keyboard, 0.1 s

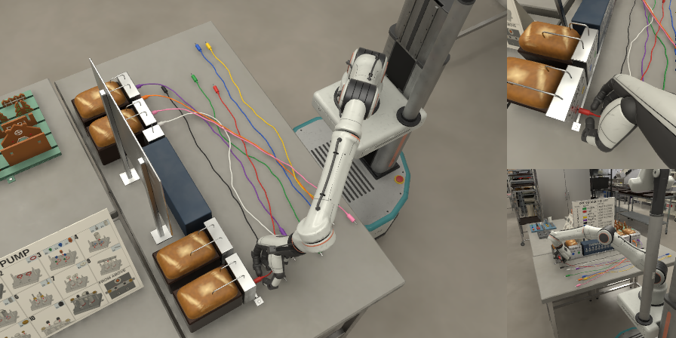R 85 1540 524, -20 81 -55, -42 44 79, 10, tips 24 44 155, 25 88 157, 9 63 97, -14 59 85, -31 57 77. Base. Camera 1583, 3 86 51, 100 -4 0

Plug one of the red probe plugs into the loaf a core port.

> x3 middle 0 -1 1 ring 0 -2 3 little 0 -1 3
